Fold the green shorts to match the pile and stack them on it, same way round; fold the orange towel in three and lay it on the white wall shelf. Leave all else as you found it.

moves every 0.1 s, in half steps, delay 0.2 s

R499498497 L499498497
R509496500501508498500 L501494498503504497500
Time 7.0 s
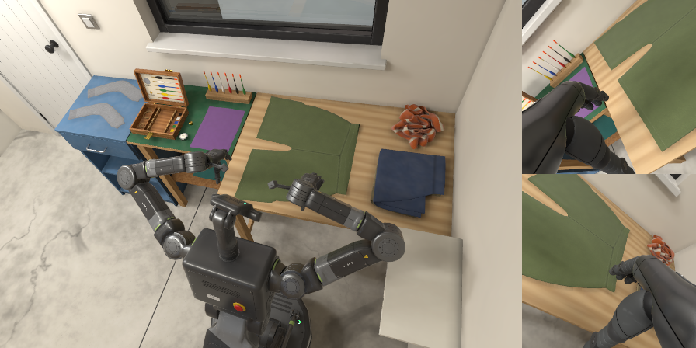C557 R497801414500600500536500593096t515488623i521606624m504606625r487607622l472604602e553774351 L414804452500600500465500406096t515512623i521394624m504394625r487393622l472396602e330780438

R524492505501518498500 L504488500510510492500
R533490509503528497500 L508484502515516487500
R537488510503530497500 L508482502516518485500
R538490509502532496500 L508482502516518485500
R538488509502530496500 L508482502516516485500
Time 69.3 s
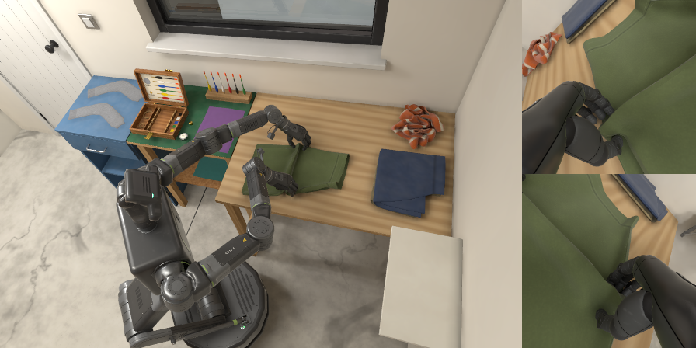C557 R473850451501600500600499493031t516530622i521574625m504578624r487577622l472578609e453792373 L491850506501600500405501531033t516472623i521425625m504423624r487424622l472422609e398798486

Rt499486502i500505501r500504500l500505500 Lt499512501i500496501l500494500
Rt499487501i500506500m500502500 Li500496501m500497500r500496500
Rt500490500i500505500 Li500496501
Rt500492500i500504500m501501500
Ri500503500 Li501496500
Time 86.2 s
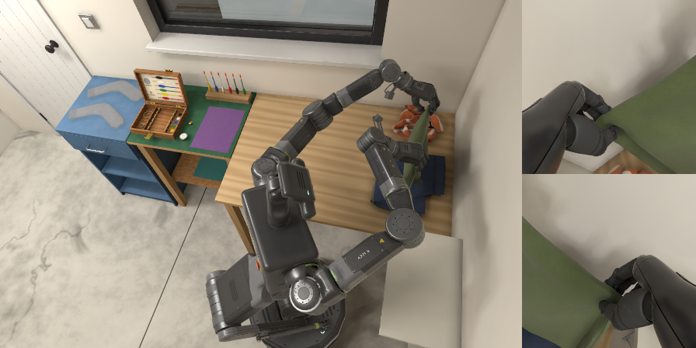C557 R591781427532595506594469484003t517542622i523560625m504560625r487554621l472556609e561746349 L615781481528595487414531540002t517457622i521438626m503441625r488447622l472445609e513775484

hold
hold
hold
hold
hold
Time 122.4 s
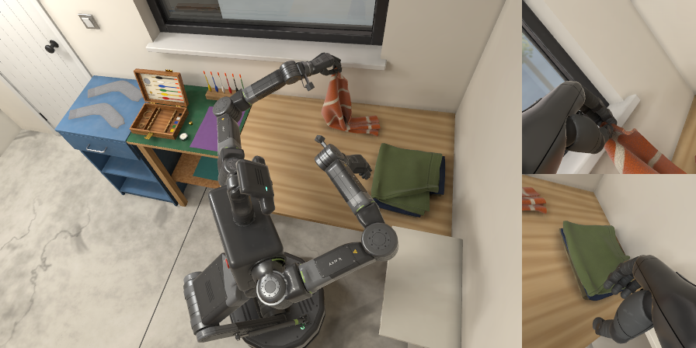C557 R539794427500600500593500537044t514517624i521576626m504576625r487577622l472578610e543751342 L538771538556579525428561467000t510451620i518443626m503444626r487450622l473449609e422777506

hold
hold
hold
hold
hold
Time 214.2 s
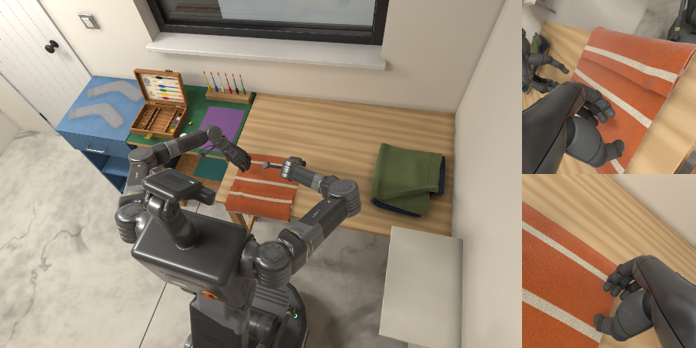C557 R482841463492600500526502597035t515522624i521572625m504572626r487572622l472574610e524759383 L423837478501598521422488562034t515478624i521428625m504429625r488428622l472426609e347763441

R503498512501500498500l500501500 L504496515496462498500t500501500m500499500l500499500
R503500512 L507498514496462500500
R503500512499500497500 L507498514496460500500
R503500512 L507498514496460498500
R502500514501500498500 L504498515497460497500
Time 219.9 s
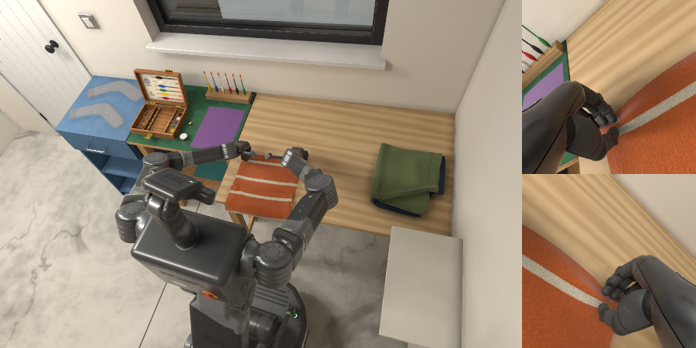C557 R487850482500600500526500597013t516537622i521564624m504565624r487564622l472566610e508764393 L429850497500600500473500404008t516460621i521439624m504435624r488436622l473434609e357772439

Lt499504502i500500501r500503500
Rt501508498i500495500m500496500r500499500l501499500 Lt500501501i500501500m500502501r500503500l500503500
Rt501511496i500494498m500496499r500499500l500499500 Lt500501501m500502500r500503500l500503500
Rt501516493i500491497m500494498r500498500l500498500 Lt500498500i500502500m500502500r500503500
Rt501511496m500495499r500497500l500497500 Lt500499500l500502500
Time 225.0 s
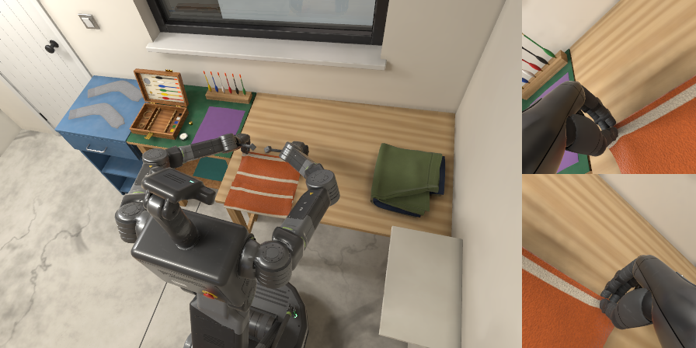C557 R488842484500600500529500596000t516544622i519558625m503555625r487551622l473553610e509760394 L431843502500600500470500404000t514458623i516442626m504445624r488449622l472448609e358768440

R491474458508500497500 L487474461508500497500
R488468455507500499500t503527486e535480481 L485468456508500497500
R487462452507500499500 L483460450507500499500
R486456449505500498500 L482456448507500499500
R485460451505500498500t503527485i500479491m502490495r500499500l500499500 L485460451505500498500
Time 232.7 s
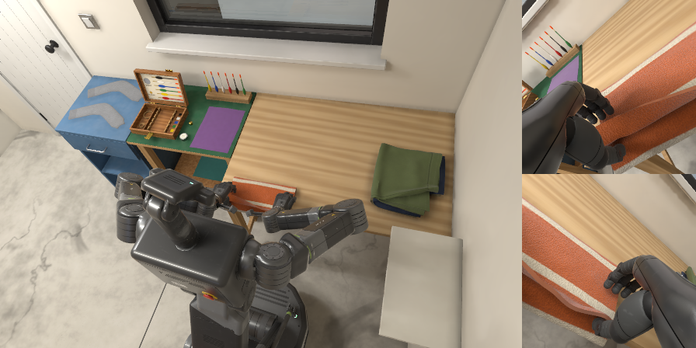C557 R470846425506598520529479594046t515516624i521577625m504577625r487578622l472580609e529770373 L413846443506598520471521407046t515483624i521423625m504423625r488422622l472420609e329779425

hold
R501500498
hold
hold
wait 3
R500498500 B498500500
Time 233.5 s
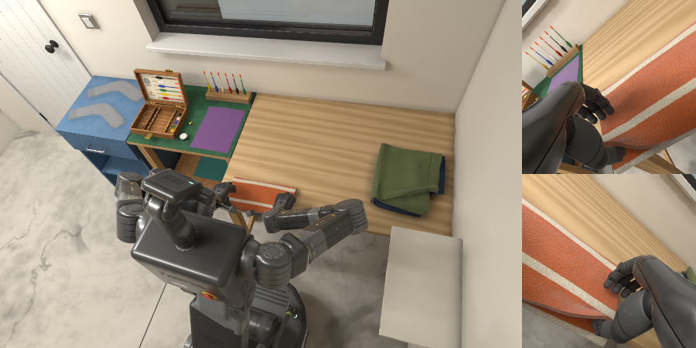C557 R470846425506598520529479594046t515516624i521577625m504577625r487578622l472580609e529770373 L413846443506598520471521407046t515483624i521423625m504423625r488422622l472420609e329778426

B497500500
B496500500
B496500500
B495500500
B494500500
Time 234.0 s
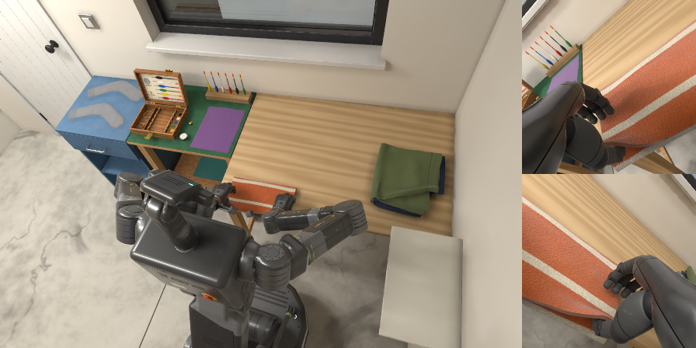C557 R470846424506598520529479594046t515516624i521577625m504577625r487578622l472580609e528770372 L412846442506598520471521407046t515483624i521423625m504423625r488422622l472420609e329778425

B493500500
B493500500
B492500500
B492500500
B491500500
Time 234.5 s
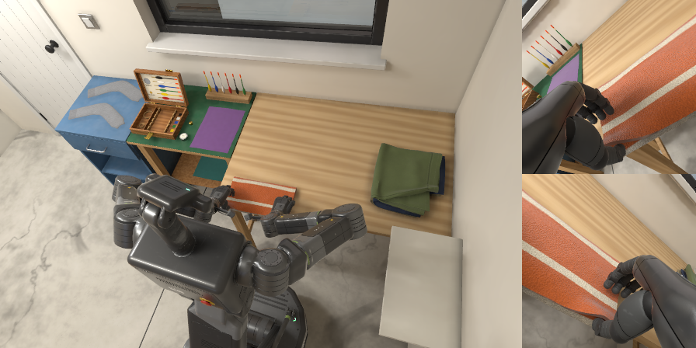C557 R468846421506598520529479594046t515516624i521577625m504577625r487578622l472580609e527770369 L411846438506598520471521407046t515483624i521423625m504423625r488422622l472420609e327778422

B491500500
B490500500
B490500500
B489500500
B489500500
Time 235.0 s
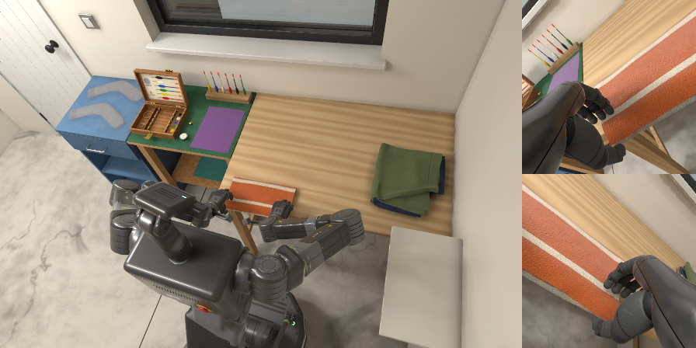C557 R466846416506598520529479594046t515516624i521577625m504577625r487578622l472580609e525770363 L409846433506598520471521407046t515483624i521423625m504423625r488422622l472420609e325778416

B490500500
B490500500
B489500500
B489500500
B490500500
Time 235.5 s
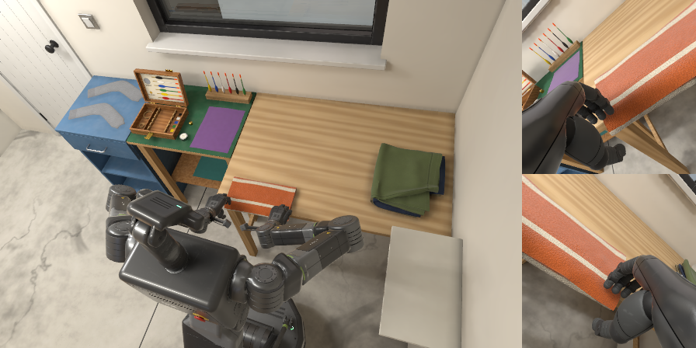C557 R465846411506598520529479594046t515516624i521577625m504577625r487578622l472580609e523770359 L407846428506598520471521407046t515483624i521423625m504423625r488422622l472420609e324778412

B490500500
B490500500
B491500500
B491500500
B492500500
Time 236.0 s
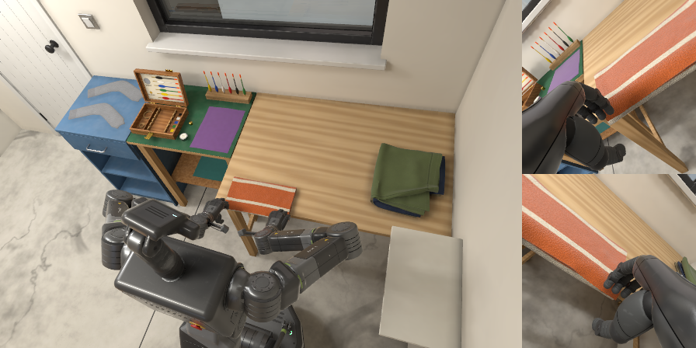C557 R463846405506598520529479594046t515516624i521577625m504577625r487578622l472580609e521770353 L405846423506598520471521407046t515483624i521423625m504423625r488422622l472420609e322778406

B492500500
B493500500
B493500501
B494500501
B495500500
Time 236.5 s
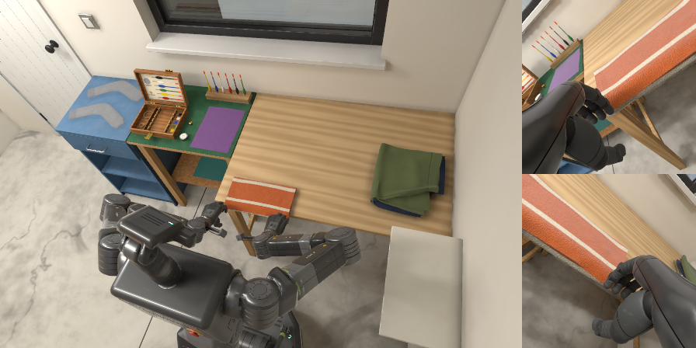C557 R461846401506598520528479594046t515516624i521577625m504577625r487578622l472580609e520770349 L404846419506598520471521407046t515483624i521423625m504423625r488422622l472420609e320778402

B496500499
B497500500
B498500500
hold
B499500500
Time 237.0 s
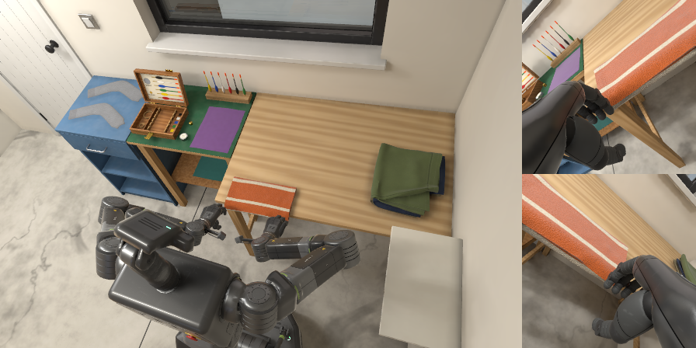C557 R460846399506598520528479594046t515516624i521577625m504577625r487578622l472580609e519770347 L403846416506598520471521407046t515483624i521423625m504423625r488422622l472420609e319778399

B494500500
B487500500
B484500500
B489500500
hold
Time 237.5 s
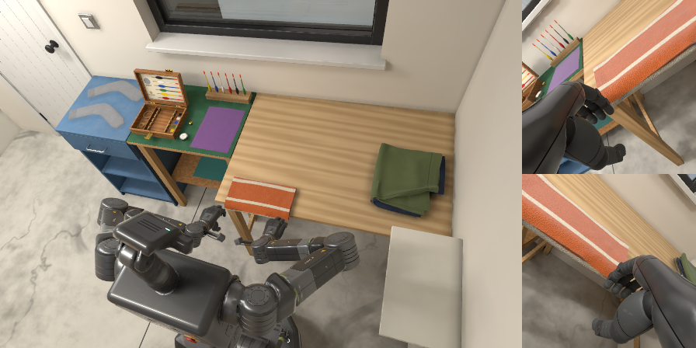C557 R459846396506598520528479594046t515516624i521577625m504577625r487578622l472580609e518770344 L402846414506598520471521407046t515483624i521423625m504423625r488422622l472420609e318778397

hold
hold
hold
hold
hold
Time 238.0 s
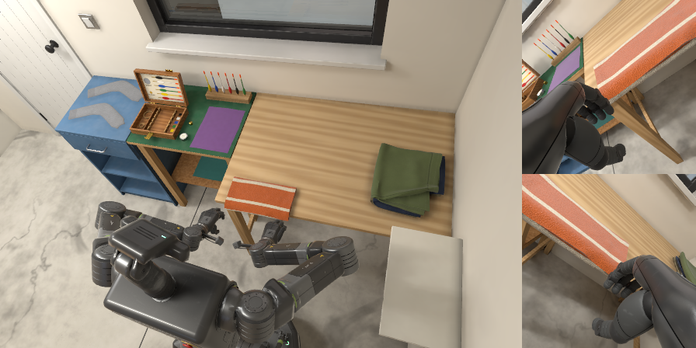C557 R458846395506598520529479594046t515516624i521577625m504577625r487578622l472580609e517770341 L401846412506598520471521407046t515483624i521423625m504423625r488422622l472420609e317778394

hold
hold
hold
R503504503512500497500t500499500i500501500m500501500r500501500l500501500 L503504503512500497500t500501500i500499500m500499500r500499500l500499500
R504508506524500491500t500498500i500502500m500502500r500502500 L506508505525500494500t500502500i500498500m500498500r500498500l500498500
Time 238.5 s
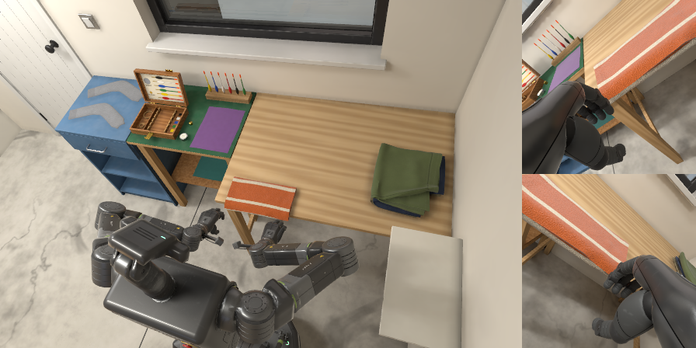C557 R458846394506598520528479594046t515516624i521577625m504577625r487578622l472580609e517770341 L401846411506598520471521407046t515483624i521423625m504423625r488422622l472420609e317779394

R504510506531500490500 L509510504531500490500
R504508506533500491500t500498500i500502500r500502500l500502500e483532494 L510508507532500488500t500502500r500498500l500498500
R504510506533500491500m500501500e481530498 L509510509531500490500i500499500
R503510508531500490500i500502500m500502500r500502500 L510510507531500490500t500502500i500498500m500498500r500498500
R505512509531500490500t500499500m500501500 L510510507531500490500
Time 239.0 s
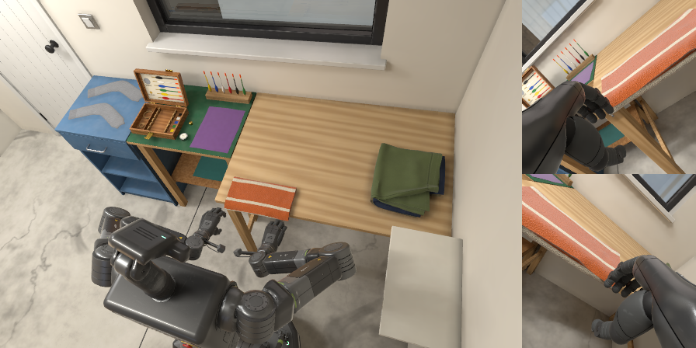C557 R459848397512590541526457587050t515514624i521579625m504579625r487580622l472582609e515776340 L403848414512591541473542414049t515485624i521421625m504421625r488420622l472418609e319784391

R505510509531500490500t500498500m500502500l501501500 L509510509531500490500t500502500l500498500e523526489
R505510509531500490500m500501500e477538487 L507512508531500490500e527526490
R504510511531500490500e477544478 L509512509531500490500
R507512514530502492500 L509512513531500490500
R508510521530502492500 L510510522530500492500
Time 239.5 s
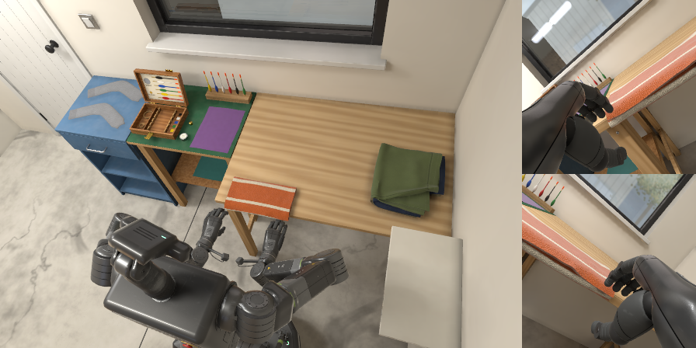C557 R461850400519575563521434572053t515512624i521581625m504581625r487581622l473583609e509784338 L406850417520575563478566429053t515488624i521419625m504419625r488419622l472416609e324791388

R507510528530500492500e465534495 L510510527528500491500
R506512529529500489500e464538488 L512512527528500491500
R507512528529500489500 L512512527529500489500
R508512526530500492500 L510510527531500490500
R507510528530500492500 L510510527528500491500
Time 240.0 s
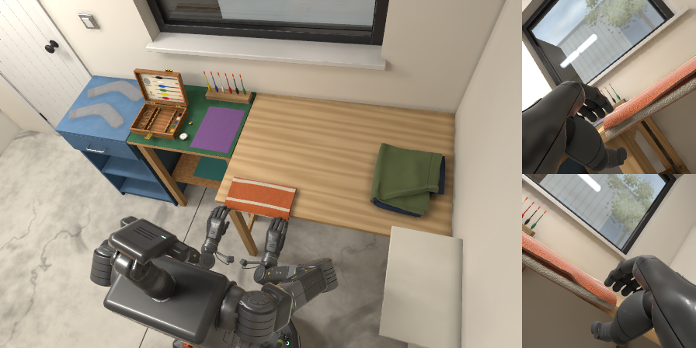C557 R463853407525554580516416552054t515512624i521581625m504581625r487581622l473584609e501794335 L408853424525554580484584448054t515488624i521419625m504419625r488419622l472416609e332797385

R505510527528500491500 L509510524526500492500
R503504517 L506506516518500495500
R502500505505500498500 L502502505
hold
hold
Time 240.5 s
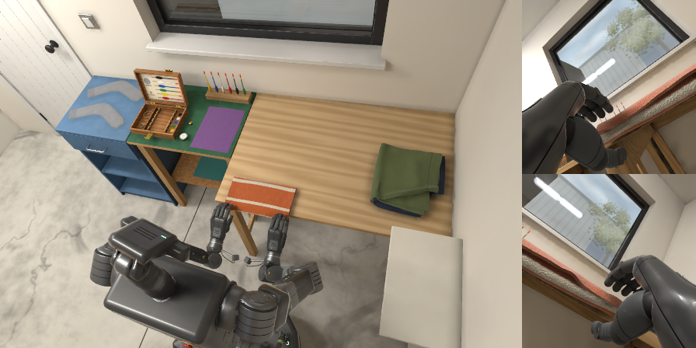C557 R464854413528535590510406533054t515512624i521581625m504581625r487581622l473584609e489801335 L411854430528534590490594467054t515488624i521419625m504419625r488419622l472416609e343803381

hold
R504498506 L503498508
R507496514 L504496515
R506496520 L507494519
R506496520 L507496519
R507496519 L507496519
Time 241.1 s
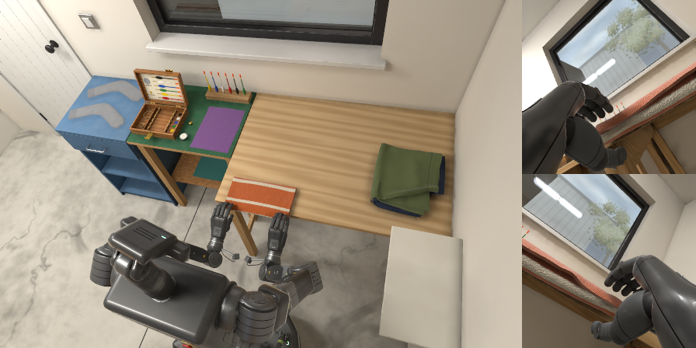C557 R465854414528534590510406533054t515512624i521581625m504581625r487581622l473584609e489801336 L411854431528534590490594467054t515488624i521419625m504419625r488419622l472416609e343803381

R507496519 L507496519
R505496518 L507494519
R505494518e495504497 L507494519
R504496511e498504495 L503496512
hold
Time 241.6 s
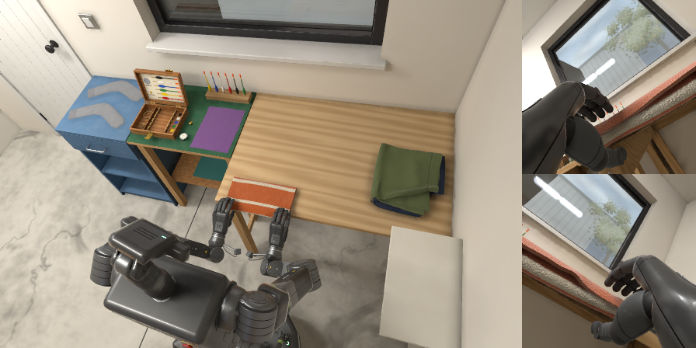C557 R466854420528535590510406533054t515512624i521581625m504581625r487581622l473583609e488800338 L413854436528534590489594467054t515488624i521419625m504419625r488419622l472416609e345802382

hold
Rt500502500i500498500m500498500r500498500l500498500 L499498497t500498500i500502500m500502500r500502500l501502500
Rt501505500m500499500 Lt501494500m500501500l501503500
Rt500502500m500498500l500498500 L499498497t500497500m500502500l500501500
R499496497t500505500i500498500r500498500l500497500 Lt500496500i500502500r500505500l500505500
Rt501514498i499492500m500496500l500498500 L499496497t501487498i500508499m500504499r500506500l500506500
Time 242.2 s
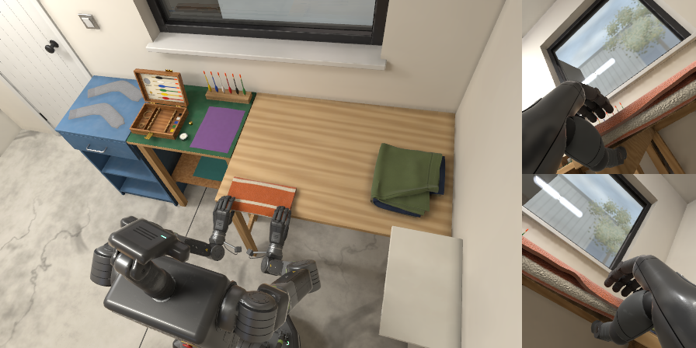C557 R467854421528535590510406533051t515514624i521579625m504580625r487580622l473582609e488801337 L413853438528534590489594467050t515486624i521421625m504420625r488420622l473417609e346802383

Rt500501500i500499500m500500501r500497500l500497500 Lt500499500i500501500m501500500r500502500l500503500
Ri500501500m500498500r500499500l499500500 Lt501492499i500505500m500503500r500504500l500504500
Ri500503500 L501498498t499507501i500497501m500500501r500498500l500498500
Rt500499500i500498500m500497500r500498500l500499500 Lt500502500i500499500m500499500r500501500l500501500
Lt500504500i500499500m500502500r500499500l500499500
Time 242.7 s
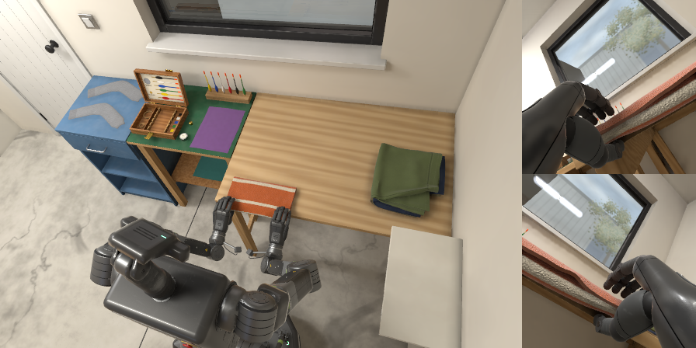C557 R467853421528535590510406533042t515520624i521576625m504578626r487577622l473579609e488801337 L413853438528534590489594467040t515478624i521425625m504422625r488425622l473423609e345802383

Ri500498500m500498500 L499498497t500501500i500501500
R499496497l500499500
Rt500501500r500496500l500495500 L499496497t500498500i500503500m500503500r500502500l500502500
Rt500508499i500496500m500498500r500494500l500494500 Lt500494500m500501500r500505500l500505500
R501498498t500502500i500498500r500499500l500499500 Lt500499500m500501500r500502500l500501500
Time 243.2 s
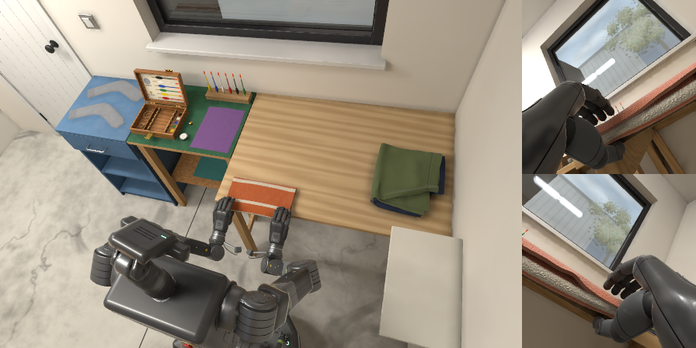C557 R466853421528535590510406533041t515518624i521575625m504575625r487575622l472578609e488801337 L413853438528534590489594467041t515481624i521425625m504425625r488425622l472423609e345802383

Rt500506500i500497500m500498500r500497500l500497500 Lt500495500i500503500m500501500r500504500l500504500
Rt501513498i500493499m500495499r500496500l500496500 Lt501484496i500510498m500505499r500504500l500504500
R499498497t500502500i500499500m500499500r500498500l500497500 L499496497t502472491i500515496m500508498
Rt501509498i500494499m500496499r500496500l500496500 Lt502475492i500514496m500509498r500504500l500504500
Rt501513496i500491498m500494499r500496500l500496500 Lt501491498i500507499m500505500r500504500l500505500
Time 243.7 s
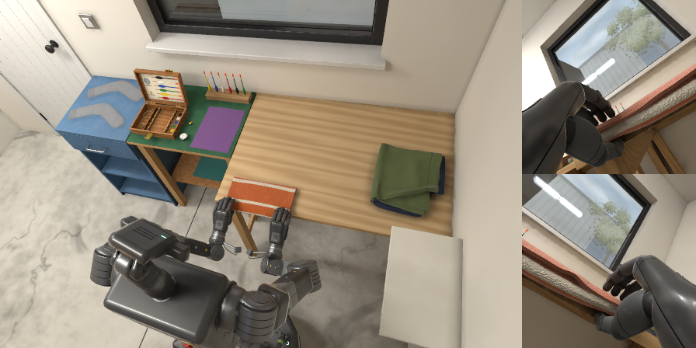C557 R466853421528535590510406533025t516529623i521569625m504571625r487569622l472571609e489800337 L413853438528534590489594467023t516469622i521433624m504429624r488431622l472429610e345802383

R501498498t501509498i500493499m500496499 Lt500502502i500503500r500504500l500505500
Rt500505499m500497500r500497500l500497500 Lt500504502m500501501l500503500
R501496498t499498501r500497500l500497500 Lt499508502i500500501m500499500r500499500l500499500
Rt499497501i500499500r500497500 L501498498t499512503i500497501m500497501r500496500l500495500
Rt499495502i500500501r500497500l500498500 Lt499512503i500495501m500497501r500495500
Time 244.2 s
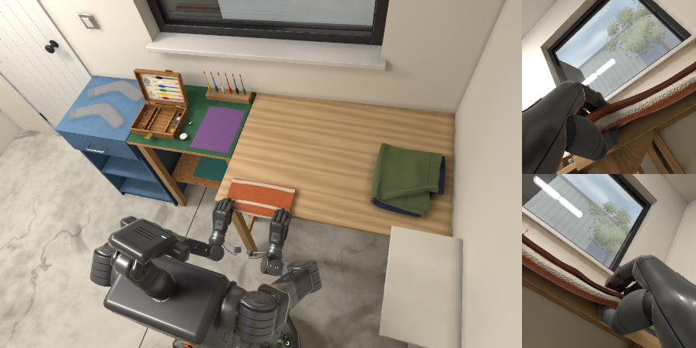C557 R466853421528535590510406533012t516538621i521563624m504566624r487564622l472566609e489800337 L413853437528534590489594467011t516462621i521437624m504435624r488436622l472435610e345802383

Rl501498500
Rt500496501r500498500
R499498497i500501500m500500501 Lt500499500i500502500m500502500r500502500l500501500
Rt500497501r500501500l500502500 L499498497t500495499i500502500m500501500r500506500l500505500
Rt500497501i500502500r500504499l500505500 Lt501490498i500504499m500502499
